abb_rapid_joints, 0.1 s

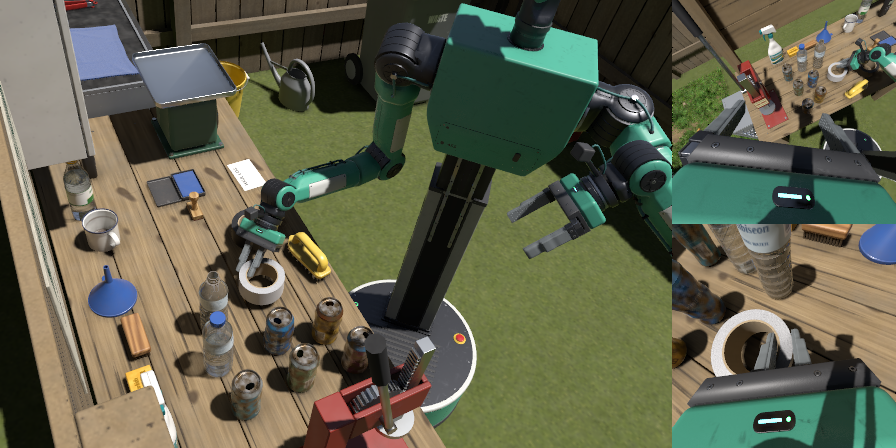R joints -17 -3 36 114 29 -58 150, 424 -474 67, 71 -11 -70, -16 -99 0, 22. L joints 70 38 -41 123 -98 83 -8, 527 69 562, 35 -65 -67, -93 -21 -29, 110. Torso joints 885. Camera 1306 -132 1259, -68 -11 -72, -29 95 14
T_ROB_R: MoveAbsJ [-16.5,-3.3,36.1,114.1,28.6,-57.7,149.7], vmax, fine, tool0;
T_ROB_R: g_MoveTo 22.2;
T_ROB_L: MoveAbsJ [70.2,37.6,-41.1,122.5,-98.0,82.9,-8.0], vmax, fine, tool0;
T_ROB_L: g_MoveTo 110.0;
Set_torso [885.3];

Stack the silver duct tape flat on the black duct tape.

T_ROB_R: MoveAbsJ [-17.5,-3.5,38.1,120.2,27.9,-62.1,153.2], vmax, fine, tool0;
T_ROB_R: g_MoveTo 0.0;
T_ROB_L: MoveAbsJ [70.2,37.6,-41.0,122.6,-98.0,82.9,-8.0], vmax, fine, tool0;
